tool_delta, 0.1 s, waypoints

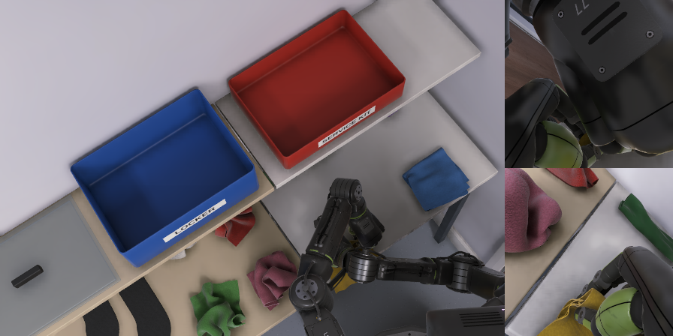R 26 1905 487, 0 100 0, -62 0 78, 0, tips 15 37 124, 20 52 126, 7 50 127, -13 47 122, -27 49 109. L 111 1904 535, -8 99 9, -62 -12 77, 0, tips 16 -33 123, 21 -47 125, 5 -46 125, -13 -47 122, -28 -49 109. Base. Camera 1932, -9 92 37, 100 10 0

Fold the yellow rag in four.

R500500501499499500500t504534483i500480491m497488493r500501500l500501500 L500500501498499500500t503471487i498518491m500508495r500500500l500499500 B500500500
